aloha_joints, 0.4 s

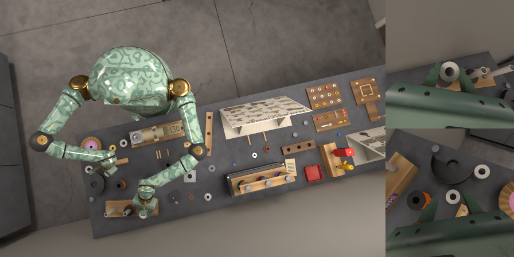R joints 126 24 -128 116 98 -89 -22, 517 -177 73, 43 -32 -85, -61 -79 -1, 61. L joints 105 23 -92 83 72 -69 -103, 712 69 182, 74 -17 -65, -22 -97 0, 43. Torso joints 260. Base. Camera 412 307 1405, -12 0 -99, -3 100 1
[1.826, 0.403, -1.605, 1.444, 1.252, -1.198, -1.791, 0.39, 2.193, 0.417, -2.238, 2.031, 1.705, -1.559, -0.383, 0.55, 0.260, 0.000, 0.000, 0.000]

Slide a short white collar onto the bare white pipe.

[1.849, 0.325, -1.590, 1.269, 1.499, -1.282, -1.942, 0.30, 2.193, 0.417, -2.238, 2.030, 1.705, -1.559, -0.383, 0.55, 0.260, 0.000, 0.000, 0.000]
